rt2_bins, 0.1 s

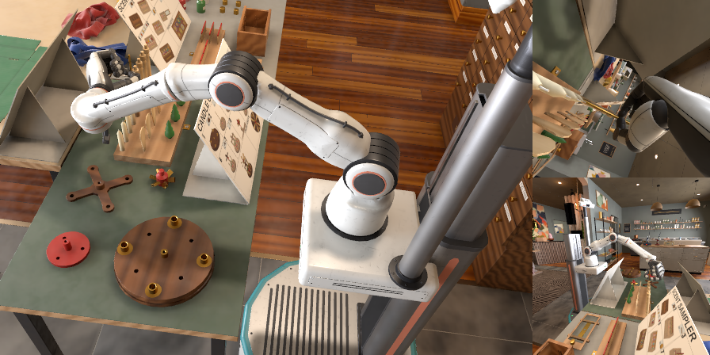R 737 -380 193, -48 -85 -19, 87 -49 0, 0, tips 24 55 155, 26 75 157, 9 62 104, -14 57 93, -30 55 84. Base. Camera 286 770 1059, 1 -68 -74, -99 -10 9

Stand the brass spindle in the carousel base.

0 128 128 128 128 128 128 255 128 128 128 128 128 128 128 128 127 128 128 127 128 128 128 128 128 128
